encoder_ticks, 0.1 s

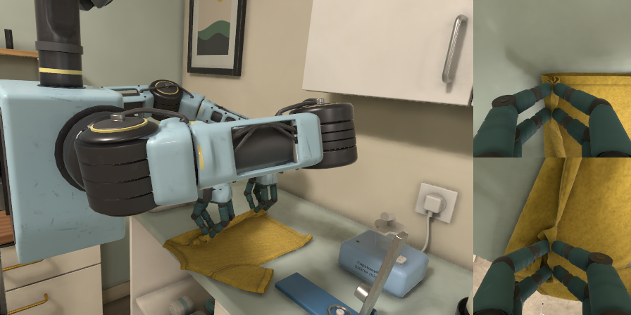R joints 99 21 -105 113 -86 76 -31, 362 -16 923, 0 0 -100, 52 -85 0, 0, tips 19 -9 129, 19 7 128, -19 7 129, -19 -8 129. L joints 100 3 -119 54 116 -73 135, 572 37 916, 0 0 -100, 0 -100 0, 0, tips 19 9 129, 19 -7 129, -19 -8 129, -19 7 129. Torso joints 693. Base. Camera -47 -575 1288, 62 74 -25, 78 -63 8
3179,2292,851,3338,1064,2911,1695,0,19,-9,129,19,7,128,-19,7,129,-19,-8,129,3183,2084,689,2668,3364,1215,3585,0,19,9,129,19,-7,129,-19,-8,129,-19,7,129,693,0,0,2048

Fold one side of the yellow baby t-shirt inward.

3170,2298,841,3341,1052,2903,1668,0,19,13,116,19,-24,106,-19,-23,107,-19,23,107,3176,2077,689,2659,3362,1217,3585,0,19,-13,116,19,24,105,-19,25,106,-19,-24,106,693,0,0,2048
